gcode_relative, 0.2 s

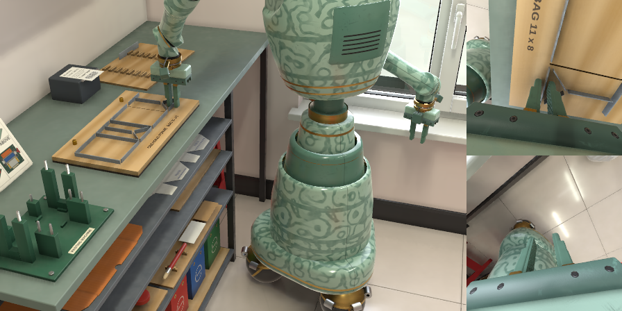R 3 -377 549, 1 1 -100, -87 -50 -1, 30. L 68 492 831, 0 0 -100, 65 76 0, 12. Base. Camera -1539 921 1652, 80 -31 -52, -37 -93 -2

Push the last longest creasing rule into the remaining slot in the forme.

T2 G91 G1 X0.1 Y0.0 Z2.8
